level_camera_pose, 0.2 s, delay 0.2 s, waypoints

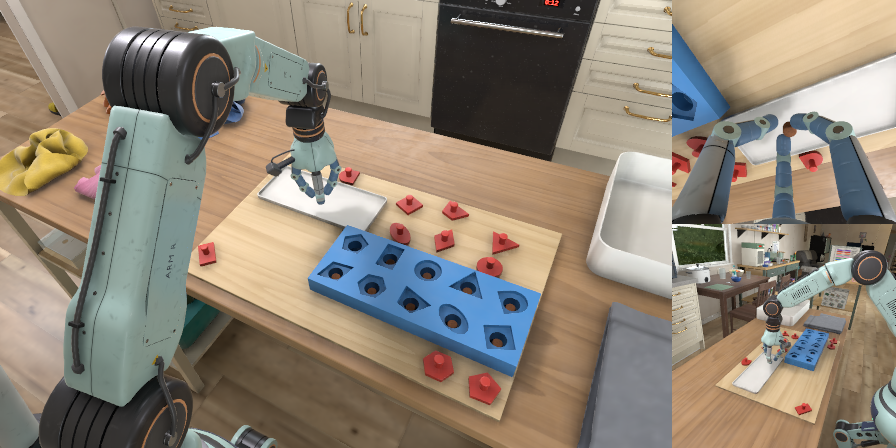R -89 653 733, 2 100 0, -13 1 99, 18, tips 0 -16 146, 15 8 146, -15 8 146. Base. Camera 1526, -6 71 70, 100 8 0
R478663433502600500487501599018t500500500i500500500m500500500 B500500500

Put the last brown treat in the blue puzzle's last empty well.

R490661413504600498436504577017t500499500m501500499
